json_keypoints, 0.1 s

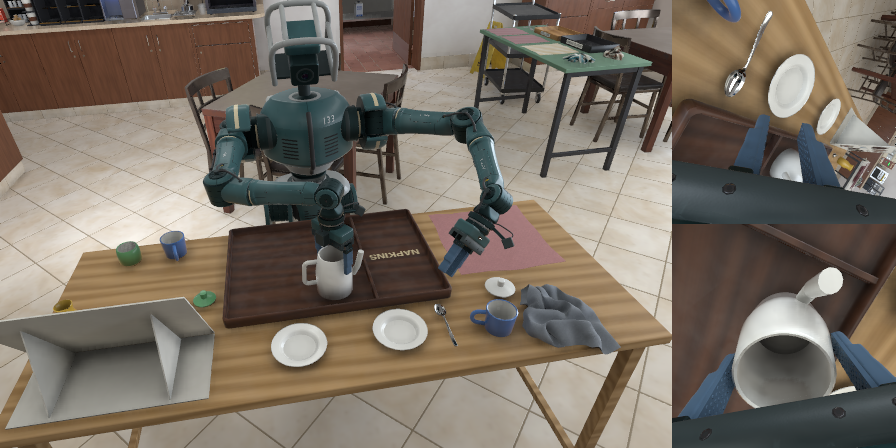R 496 9 107, 0 1 -100, 82 58 0, 93. L 618 277 134, 30 -64 -71, 31 -64 71, 30. Base. Camera 1436 -107 863, -82 11 -56, 16 99 -4
{"right": {"points": [495.7, 8.1, 227.4, 449.4, -23.2, 107.2, 541.7, 41.8, 107.7]}, "left": {"points": [581.5, 353.9, 219.2, 625.5, 261.4, 151.9, 610.0, 293.4, 116.5]}, "base": [0.0, 0.0, 0.000]}

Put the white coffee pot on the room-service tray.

{"right": {"points": [494.0, 7.8, 227.4, 441.1, -28.4, 107.0, 547.2, 46.3, 107.9]}, "left": {"points": [581.4, 353.9, 219.4, 625.3, 261.4, 152.1, 609.9, 293.4, 116.7]}, "base": [-0.2, 0.0, 0.000]}
